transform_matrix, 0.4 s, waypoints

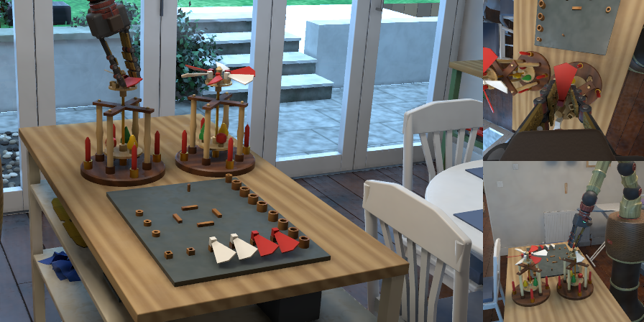R 619 204 1081, 30 -10 -95, -95 -2 -30, 26. Base. Camera -308 -1543 1561, 56 75 -33, 81 -58 5
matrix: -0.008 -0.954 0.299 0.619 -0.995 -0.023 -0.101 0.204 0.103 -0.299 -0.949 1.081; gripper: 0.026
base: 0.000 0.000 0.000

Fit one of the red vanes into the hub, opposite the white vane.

matrix: -0.008 -0.954 0.300 0.621 -0.995 -0.023 -0.100 0.205 0.102 -0.299 -0.949 1.076; gripper: 0.037
